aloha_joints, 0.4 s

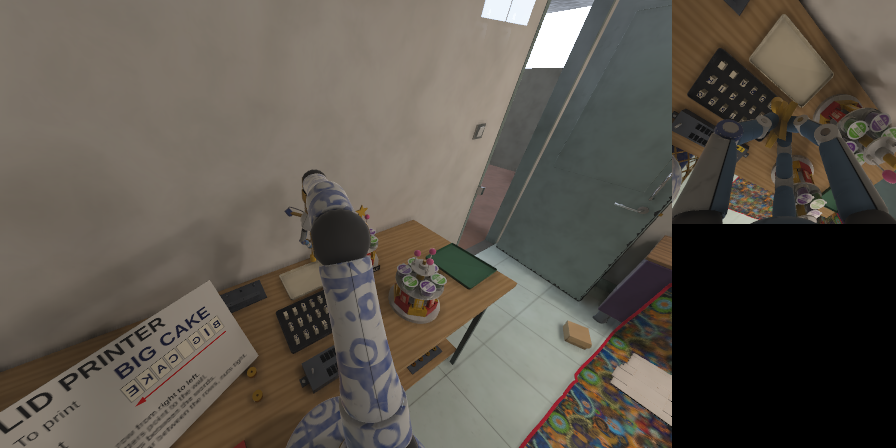R joints 10 31 -8 72 7 68 57, 612 -142 269, 17 -1 -99, 23 -97 5, 2, tips 0 -15 146, 5 3 146, -5 4 145. Torso joints 524. Base. Camera 18 107 769, 72 -42 -55, -50 -87 0
[0.176, 0.547, -0.147, 1.253, 0.127, 1.186, 0.997, 0.02, 0.000, -0.015, 0.146, 0.005, 0.003, 0.146, -0.005, 0.004, 0.145, 0.524, 0.000, 0.000, 0.000]

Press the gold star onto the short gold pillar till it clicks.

[0.269, 0.486, -0.291, 1.237, 0.150, 1.332, 1.272, 0.12, 0.000, 0.005, 0.135, -0.019, -0.011, 0.125, 0.018, -0.010, 0.127, 0.524, 0.000, 0.000, 0.000]
